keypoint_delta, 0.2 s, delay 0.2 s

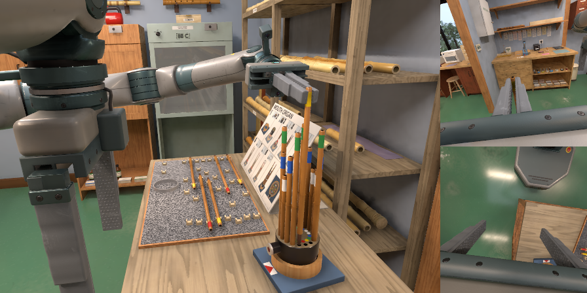R -140 212 277, 0 100 0, -14 0 99, 128. L 153 86 542, 23 18 -96, -97 0 -23, 9. Base. Camera 489, -1 31 95, 100 3 0

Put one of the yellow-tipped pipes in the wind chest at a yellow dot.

L500519500509499502492499498 B500500500
